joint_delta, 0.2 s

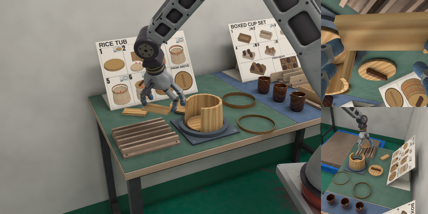R joints 37 30 105 -30 45 13, 695 -406 117, -16 -32 -93, 88 -48 2, 95, tips 19 -43 145, 18 68 145, -18 61 147, -18 -61 147. Torso joints 360. Camera 723 543 562, -1 -90 -44, -100 4 -5

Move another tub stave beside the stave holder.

R474483532545563685485t500510499i500485503m500500500r500500500
